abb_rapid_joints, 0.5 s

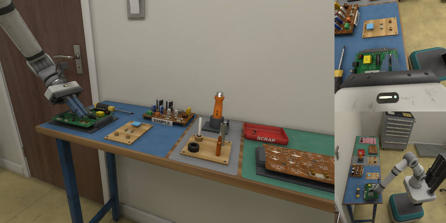R joints -18 34 108 -45 68 -37, 533 2 59, -7 -70 -71, -99 11 -1, 5. Torso joints 402. Base. Camera 11 -457 294, 91 26 -33, 28 -96 2
MoveAbsJ [-18.0,33.8,107.9,-44.6,67.7,-36.9], vmax, fine, tool0;
g_MoveTo 5.3;
Set_torso [402.1];
Set_base [0.0,0.0,0.0];

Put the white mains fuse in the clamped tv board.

MoveAbsJ [-18.0,34.3,107.8,-44.7,67.3,-36.7], vmax, fine, tool0;
g_MoveTo 0.3;
Set_base [0.2,0.0,0.0];
